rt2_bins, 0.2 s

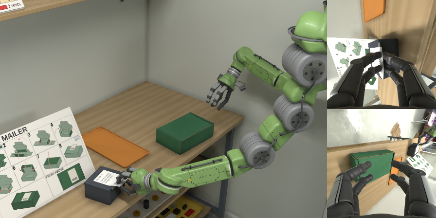R 523 -141 187, 21 63 -75, 3 76 65, 44, tips 18 -30 147, 18 30 147, -18 30 147, -18 -29 147. L 603 438 82, 87 -13 -47, -46 6 -88, 0, tips 18 6 146, 18 -6 147, -18 -5 146, -18 7 146. Base. Camera -203 1471 1091, 46 -75 -47, -84 -54 3

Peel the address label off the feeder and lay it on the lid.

0 128 128 128 128 128 128 166 128 128 128 128 128 128 128 128 128 128 128 128 128 128 137 128 128 128 255 128 128 128 128 128 128 128 128 128 128 128 128 128 128 128
